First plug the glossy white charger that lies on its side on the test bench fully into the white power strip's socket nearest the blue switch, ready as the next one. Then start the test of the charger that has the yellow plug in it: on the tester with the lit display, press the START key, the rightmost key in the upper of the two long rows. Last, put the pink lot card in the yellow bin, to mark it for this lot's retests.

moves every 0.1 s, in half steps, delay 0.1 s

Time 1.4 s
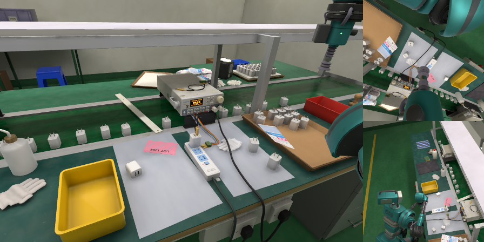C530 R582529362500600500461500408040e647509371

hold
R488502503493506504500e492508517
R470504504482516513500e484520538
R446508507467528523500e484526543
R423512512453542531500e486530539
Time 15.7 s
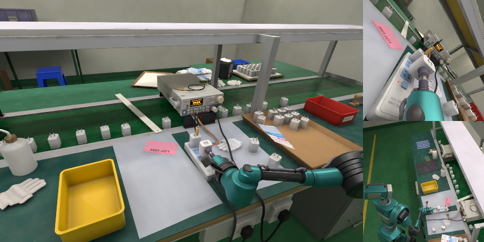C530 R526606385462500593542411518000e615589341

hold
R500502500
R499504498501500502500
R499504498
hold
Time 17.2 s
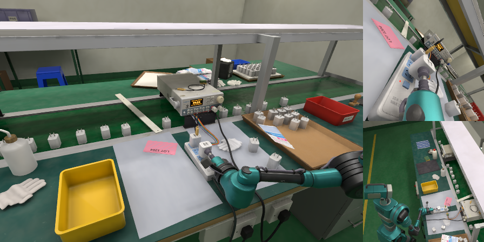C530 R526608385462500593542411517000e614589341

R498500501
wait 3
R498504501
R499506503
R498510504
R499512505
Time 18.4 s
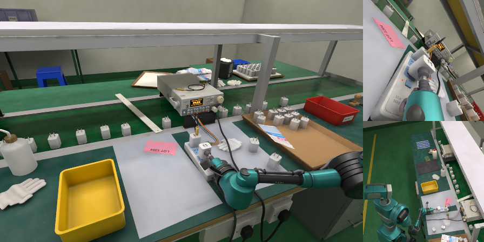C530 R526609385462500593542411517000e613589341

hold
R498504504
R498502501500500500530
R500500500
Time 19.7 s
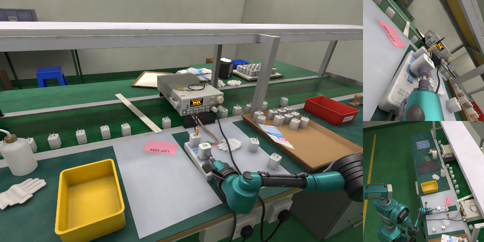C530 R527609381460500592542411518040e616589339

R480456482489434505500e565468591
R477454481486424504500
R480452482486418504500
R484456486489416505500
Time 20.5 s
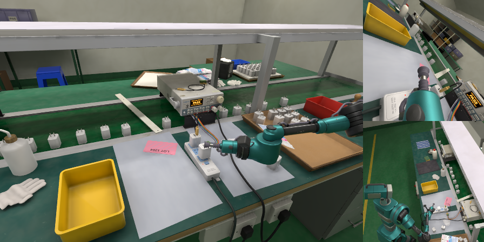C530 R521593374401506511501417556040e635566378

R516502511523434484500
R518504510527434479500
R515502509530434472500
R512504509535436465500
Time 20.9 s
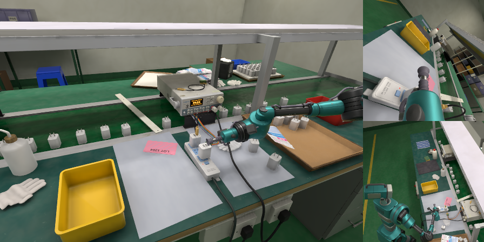C530 R525592377409519463468412534040e634559385

R509506511540444459500
R506508513546452453500
R502512518552464447500
R497516523557474444500
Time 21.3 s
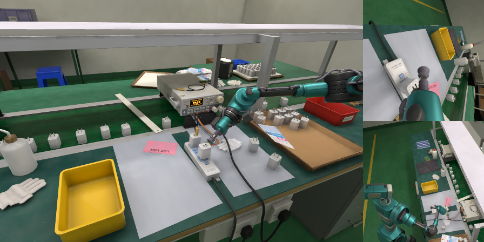C530 R527594379442557442437423488040e623549393

R494518525561486446500
R493522527564494447500
R493522527562500452500
R494520525556504461500
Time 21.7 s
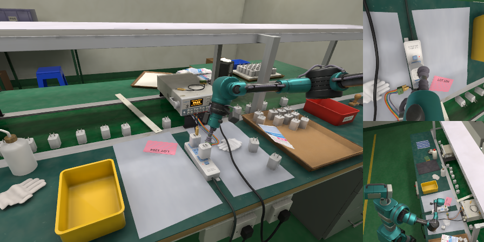C530 R526598385480594471417469454040e607548394

R497514514536504475500
R498506504517502490500
hold
hold
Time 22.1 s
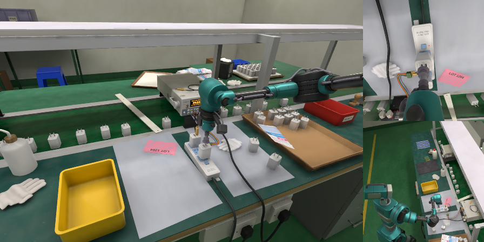C530 R525600389500600500412500452040e598550391

hold
hold
R500512500
R501524502
R503528501
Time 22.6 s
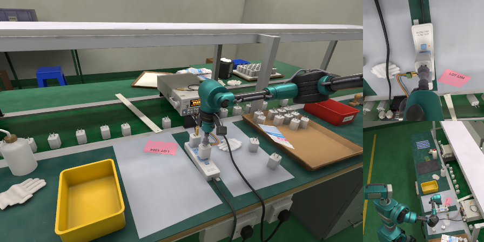C530 R525602388500600500412500452040e598550391

R502524499
R499522498
R500520500
R500522500
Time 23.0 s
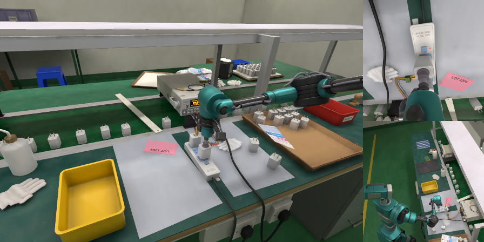C530 R525607388499600500412500452040e597552389

R502524499
R502530499
R504534500
hold
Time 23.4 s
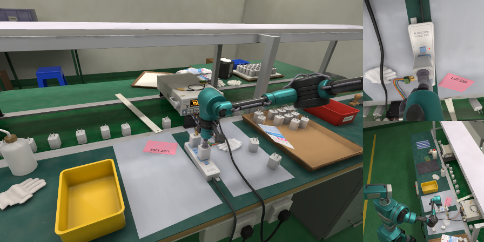C530 R525609388499600501412499452040e597553389

R503526501
hold
hold
R502512499
R503496501
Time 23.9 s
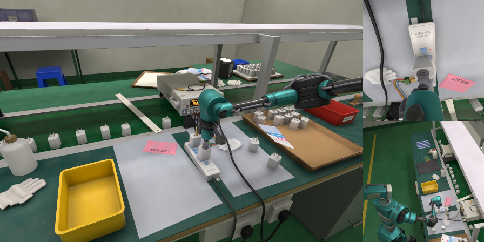C530 R525609389499600501412499452040e597553389

R505474504502502499500
R514454515507502500500
R538448543519506505500
R557456573532510511500
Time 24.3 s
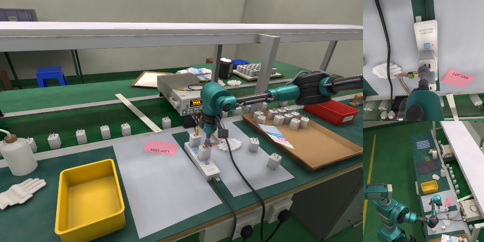C530 R528602391499600505412501453040e599551391

R553478594544514518500e574464525
R537500606548514525500
R517512612548508525500
R504512615548502520500
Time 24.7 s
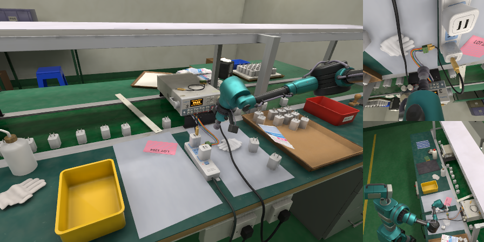C530 R538598412486592537407502462040e614544396

R502506618547496516500
R502500623548488510500
R508498620548484506500
R511500606545484505500
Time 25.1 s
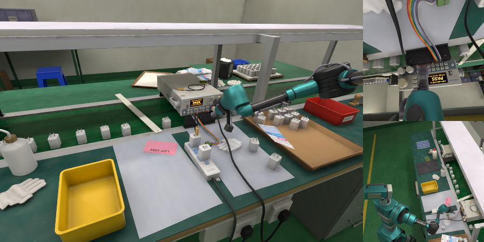C530 R538599439475571566409506459040e617546395

R510502566530488503500e499504498
R505502527513494502500
hold
hold
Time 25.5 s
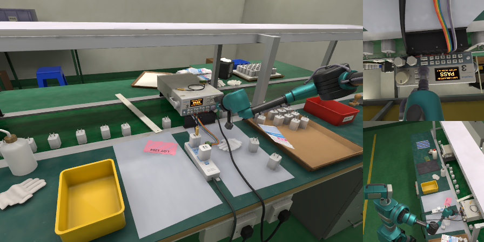C530 R540599451469558575412512454040e618547395

hold
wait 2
R494510513
R489520523
R484526531502502499500
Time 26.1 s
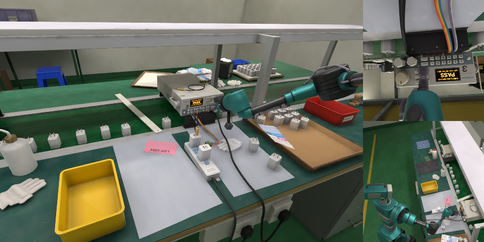C530 R540600452469558575412512454040e616548394

R483528534
R487522529
R493516519
R494510513
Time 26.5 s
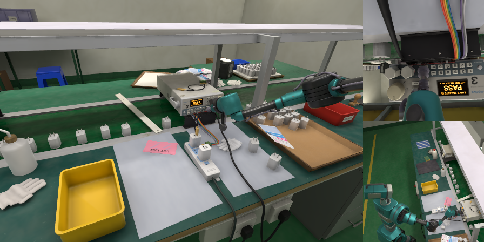C530 R536605459470557576412513455040e608553391

R497508507
R503494493
R511480477
R518468461
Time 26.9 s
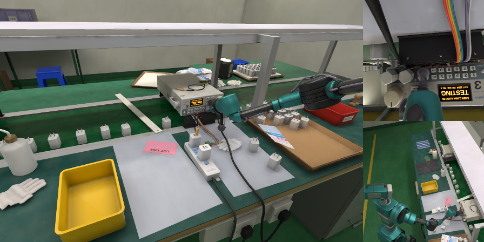C530 R536606459469557576412513455040e607553391

R520466452
R514474466
R508488483
R503496493
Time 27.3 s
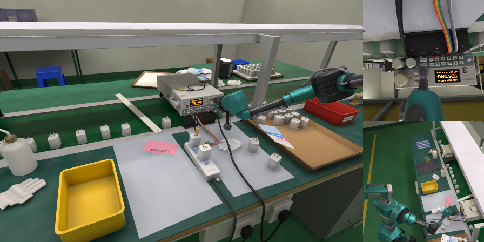C530 R539600451470557576412513455040e616548394

hold
hold
hold
R483486487492498498500
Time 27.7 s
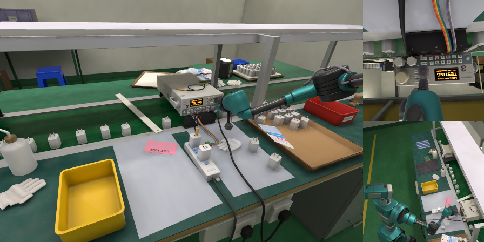C530 R540599450470557576412513455040e617548394

R463470471481496495500
R443452457473494493500
R428440443465494493500e454474509
R419434437464492494500
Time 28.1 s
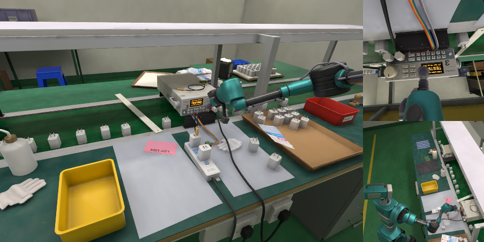C530 R530591443469570565414508450040e614545395

R417434433465490496500
R418440431465492496500
R417444426467494496500
R414444417468494494500
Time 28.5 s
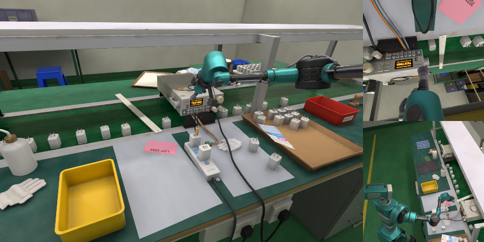C530 R512577428468585542417497444040e600541395

R412442411469496491500e401474472
R420444415473498491500e404466465
R436450429478498490500e417468464
R460466457487498494500
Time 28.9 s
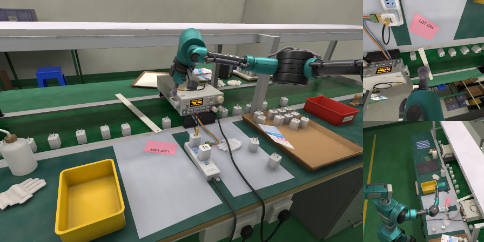C530 R494565410473594522418490443040e579536389

R484488482
R495494496498500501500
hold
hold
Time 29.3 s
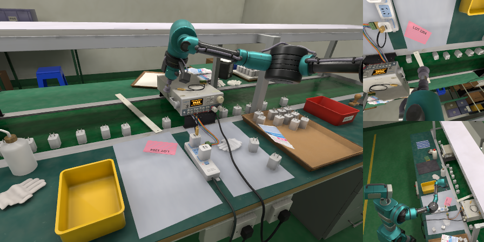C530 R490562405475595517418489443040e572533386

hold
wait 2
R500506500
R501520502499500498500e495526499
R501536502498500497500e492550502
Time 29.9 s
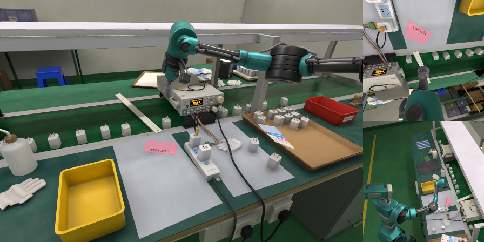C530 R490562406475595517418488443040e572533386

R502546499e491566508
R500544500502500499500e494570509
R500548500e493572507
R500546500e495568508
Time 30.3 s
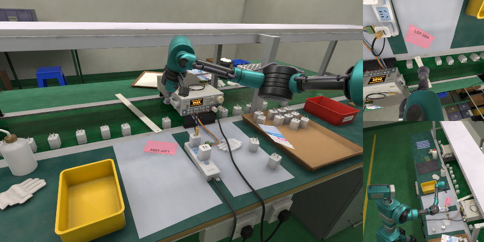C530 R491574405477596516418490443040e571547387

R500536500e495560508
R500532500e494556506
R500536500e493556504
R498536501e494556501
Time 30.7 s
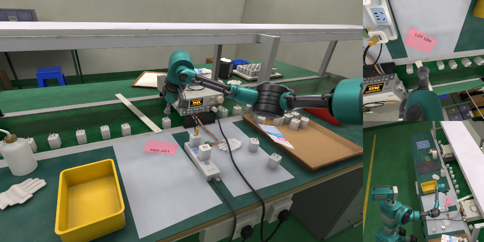C530 R491583405477596517418490443040e569561388

R498534501e494554501
R500534500e494554501
R500536500e496554500
R500538500501500502500e496552500
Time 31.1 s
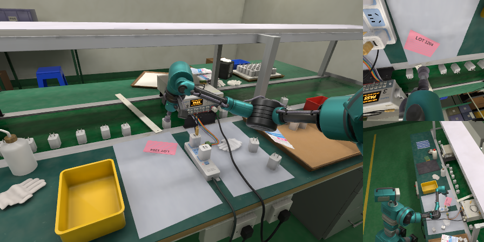C530 R491591406477596517418490443040e568573388

R500538500e496550498
R500534500e495546499
R499536498e493548497
R500536500e493548497
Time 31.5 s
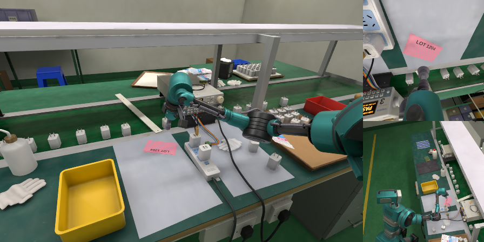C530 R491599406476596517418490443040e567584388

R498538501e495548496
R498538501e495548496
R500538500e494550494
R500534500501500502500e493550493
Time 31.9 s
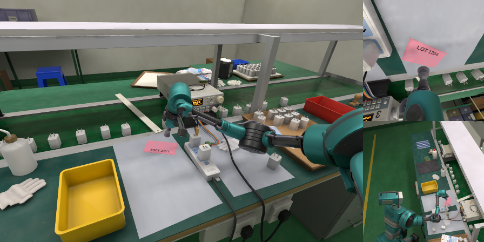C530 R490607406476596517418490443040e566595387

R499526498e491546494
R500514500e490530495
Re493514493
R500500500
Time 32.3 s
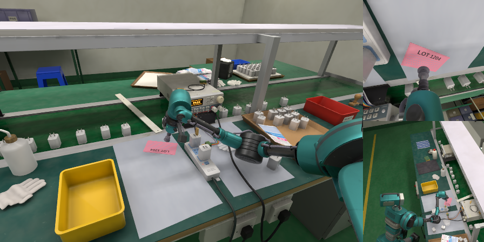C530 R490612406475595517419489443040e564604386

hold
hold
hold
R490508506492502491500
R480518513485502479500
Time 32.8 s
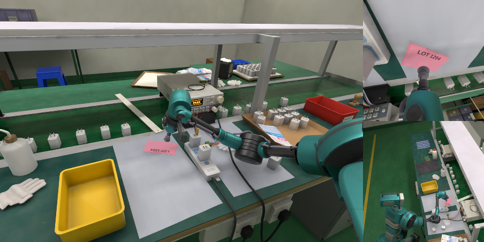C530 R490612406475595518419489443040e563605385

R473526517480500470500
R473532517477498467460
R481538511484500477500e453452484
R491544505494500490500e483484492
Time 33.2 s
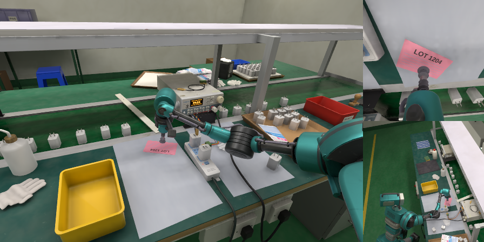C530 R485617409495600503417498444040e551594382

R499536503498500497500
R500524500
R500514500
hold
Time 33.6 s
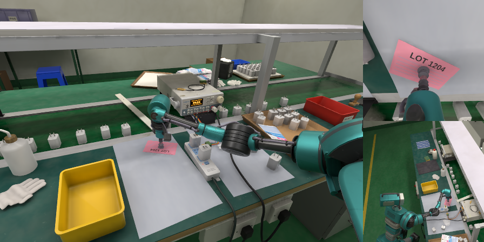C530 R484624410500600499417500445000e549592381

R500500500
R500492500
R500468500
R501444502
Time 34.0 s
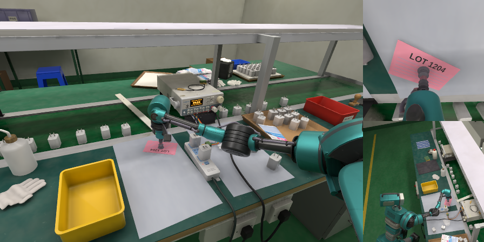C530 R484624410500600500417500445000e549592381

R500452500
R500474500
R500492500
hold
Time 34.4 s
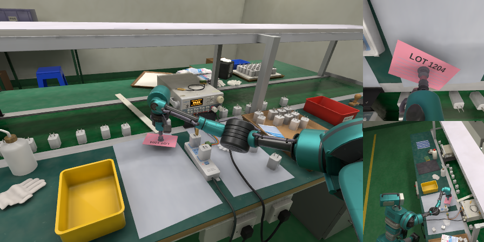C530 R484615410500600500417500445000e548589381

hold
R494496494501484506500
R486492485503464512500
R471484459506444517500
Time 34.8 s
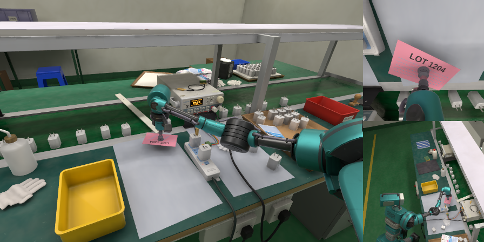C530 R484614409498600500420499441000e548589382

R452472433510428520500
R440462417511422519500
R435458409512422516500
R435456401511422514500
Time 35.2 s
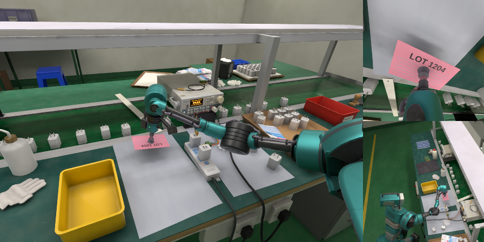C530 R474608396484599502459496409000e547590380

R439456397510422513500
R448464391512420509500
R452474387516418507500e463468459
R452486384521418504500
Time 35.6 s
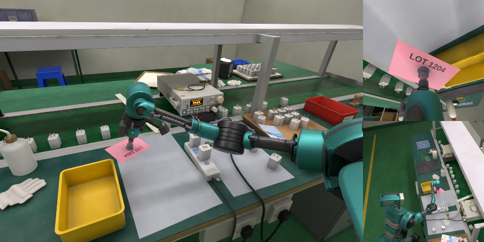C530 R461599374475597499518503402000e539584372

R452492387524420502500
R452496391525424499500
R456498405523432500500
R471498441515456502500
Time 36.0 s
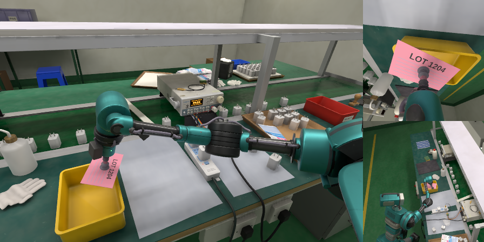C530 R450597349475597500571518432000e530576357

R487500475507482500500
hold
hold
hold
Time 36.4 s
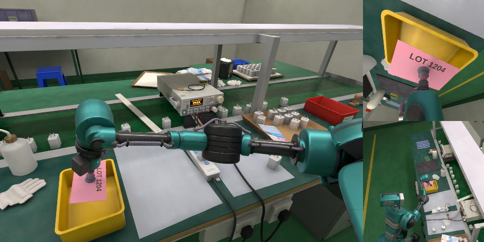C530 R446597340475597502583523449000e527572349

R500516500
R500534500
R500552500
R500564500
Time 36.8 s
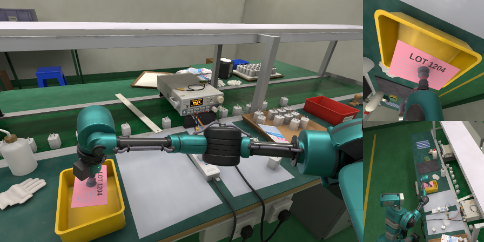C530 R446602340475597502583523449000e527574349

R500570500
R501566502
R501550502
R500536500
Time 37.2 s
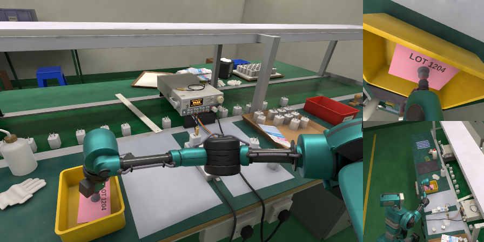C530 R446616341475597502583523449000e529582349

R500528500
R500524500
R500520500
R500514500501500502530
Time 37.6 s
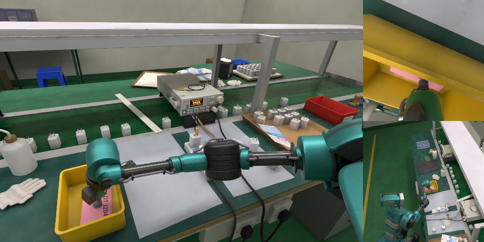C530 R446622341475597502583522449000e529585349

R500508500
hold
hold
hold
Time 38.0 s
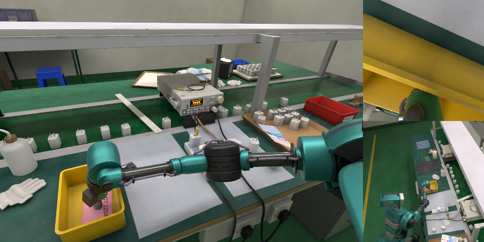C530 R446623341474597502583523449040e530586349

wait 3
R500490500
R500476500
R498454501
R500432500e494464509
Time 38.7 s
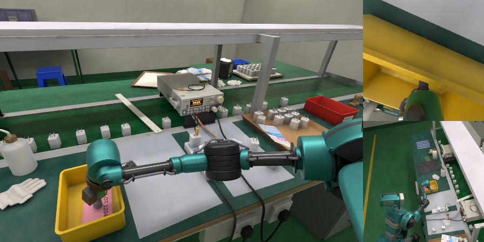C530 R446621341474597502583523449040e530585349

R502418499e495456510
R506414499
R512416500
R513424499
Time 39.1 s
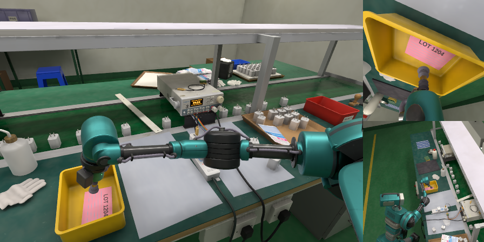C530 R447604341474597503583523449040e528577351

R511450498
R504476500
hold
R500500500
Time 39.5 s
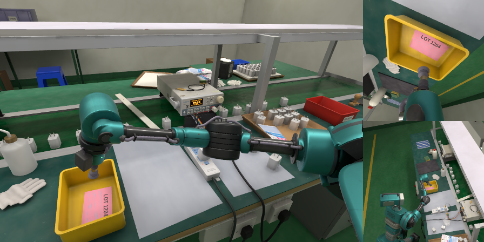C530 R449593340474597502583523449040e528572352

hold
hold
hold
hold
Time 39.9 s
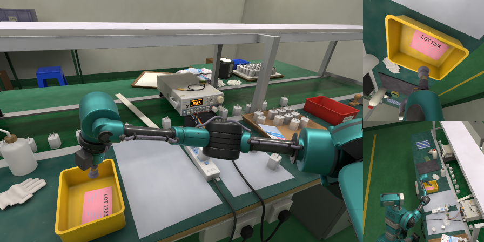C530 R449593340474597502583523449040e528572352

hold
hold
hold
hold
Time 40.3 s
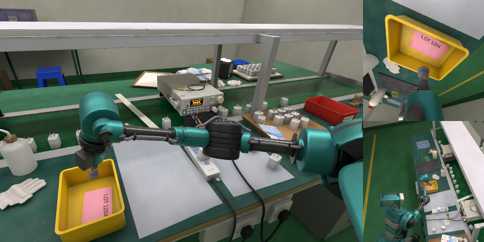C530 R449593340474597502583523449040e528572352

done
